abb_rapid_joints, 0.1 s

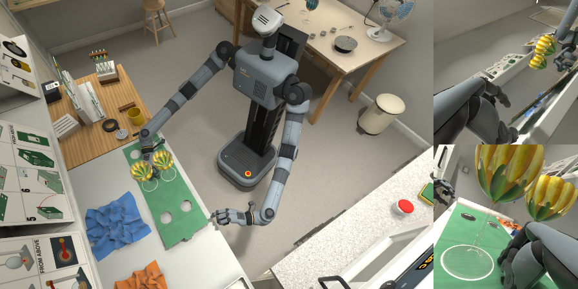R joints 48 24 -20 42 105 -49 -63, 742 -118 12, 17 56 -81, 66 54 52, 0, tips 23 43 81, 23 47 124, 6 44 75, -13 40 67. L joints 23 22 17 62 111 -60 -103, 695 279 48, 71 -50 -50, -28 44 -85, 22, tips 17 -20 124, 26 -73 125, 6 -44 75, -13 -40 66. Torso joints 634. Base. Camera 900 463 1169, -39 -36 -85, -68 73 0
T_ROB_R: MoveAbsJ [47.7,23.7,-20.4,41.8,104.8,-48.8,-62.6], vmax, fine, tool0;
T_ROB_R: g_MoveTo 0.0;
T_ROB_R: Set_thumb [23.5,43.5,80.6];
T_ROB_R: Set_index [23.5,47.2,123.8];
T_ROB_R: Set_middle [5.6,43.8,74.8];
T_ROB_R: Set_ring [-13.1,40.0,67.2];
T_ROB_L: MoveAbsJ [22.6,21.9,17.3,62.5,111.1,-60.4,-102.8], vmax, fine, tool0;
T_ROB_L: g_MoveTo 22.2;
T_ROB_L: Set_thumb [17.0,-19.8,123.5];
T_ROB_L: Set_index [25.9,-73.4,124.9];
T_ROB_L: Set_middle [5.6,-43.5,75.2];
T_ROB_L: Set_ring [-13.1,-40.2,66.4];
Set_torso [634.1];
Set_base [0.0,0.0,0.0];

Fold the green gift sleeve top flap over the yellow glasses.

T_ROB_R: MoveAbsJ [48.0,23.5,-20.3,41.1,104.8,-48.9,-63.0], vmax, fine, tool0;
T_ROB_R: Set_thumb [23.6,44.3,80.1];
T_ROB_R: Set_index [23.5,49.7,123.8];
T_ROB_R: Set_middle [5.6,43.3,75.1];
T_ROB_R: Set_ring [-13.1,40.0,67.1];
T_ROB_L: MoveAbsJ [23.3,21.8,17.3,61.5,111.0,-60.4,-103.2], vmax, fine, tool0;
T_ROB_L: g_MoveTo 21.9;
T_ROB_L: Set_thumb [17.1,-19.6,123.5];
T_ROB_L: Set_index [26.2,-73.3,125.3];
T_ROB_L: Set_middle [5.6,-43.6,75.4];
T_ROB_L: Set_ring [-13.1,-40.2,67.2];
